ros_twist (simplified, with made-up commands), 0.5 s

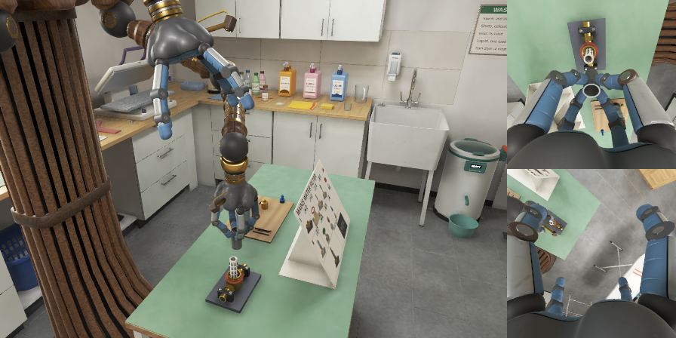R 713 -292 647, 34 -3 -94, -16 -99 -3, 195, tips 0 -110 179, 109 0 179, 0 109 179, -109 0 179. L 680 -76 207, -1 0 -100, -80 -60 0, 27, tips 0 23 178, 23 0 179, 0 -23 178, -24 0 178. Base. Camera 1048 -891 847, -32 84 -43, 94 35 0

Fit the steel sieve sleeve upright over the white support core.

right_twist: {linear: {x: 0.000, y: 0.001, z: 0.000}, angular: {x: 0.00, y: 0.00, z: 0.00}}
right_gripper: {position: 0.195}
right_thumb: {thumb_x: 0.000, thumb_y: 0.000, thumb_z: 0.000}
right_index: {index_x: 0.000, index_y: 0.000, index_z: 0.000}
right_middle: {middle_x: 0.000, middle_y: 0.000, middle_z: 0.000}
right_ring: {ring_x: 0.000, ring_y: 0.000, ring_z: 0.000}
left_twist: {linear: {x: 0.004, y: -0.054, z: -0.023}, angular: {x: 0.00, y: -0.01, z: -0.04}}
left_gripper: {position: 0.012}
left_thumb: {thumb_x: 0.000, thumb_y: 0.000, thumb_z: 0.000}
left_index: {index_x: 0.000, index_y: 0.000, index_z: 0.000}
left_middle: {middle_x: 0.000, middle_y: 0.000, middle_z: 0.000}
left_ring: {ring_x: 0.000, ring_y: 0.000, ring_z: 0.000}
cmd_vel: {linear: {x: 0.000, y: 0.000}, angular: {z: 0.000}}
